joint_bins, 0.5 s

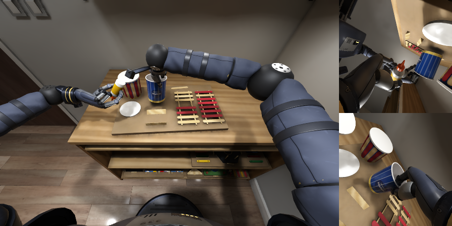R joints 92 8 -88 83 52 -78 52, 614 61 154, 13 -20 -97, 92 38 4, 0, tips 15 39 124, 24 51 126, 7 53 125, -10 40 60, -21 39 55. L joints 57 73 -66 97 -13 61 -29, 522 227 193, 64 -75 16, 66 65 38, 29, tips 15 -23 125, 24 -67 125, 6 -69 126, -10 -43 55, -22 -42 50. Torso joints 637. Base. Head 1 50. Camera 127 3 524, 64 1 -77, 2 -100 0

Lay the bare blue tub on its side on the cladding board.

99 179 155 195 111 153 197 0 128 128 128 128 128 128 128 128 128 128 129 126 128 129 126 128 128 128 128 128 128 128 39 128 128 128 128 128 128 128 128 128 128 128 128 128 128 128 127 128 128 128 128 128
